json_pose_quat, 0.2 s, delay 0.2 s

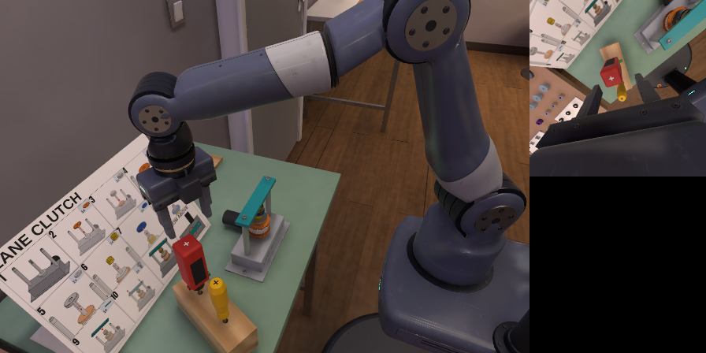R 511 232 1076, -1 -1 -100, -44 -90 1, 62. Base. Camera 204 578 1533, 32 -70 -64, -92 -40 -3
{"arm": {"position": [0.511, 0.232, 1.076], "rotation": [0.006, 0.974, -0.226, -0.002], "gripper": 0.062}, "base": [0.000, 0.000, 0.000]}

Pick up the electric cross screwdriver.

{"arm": {"position": [0.513, 0.239, 1.076], "rotation": [0.004, 0.978, -0.209, -0.006]}}
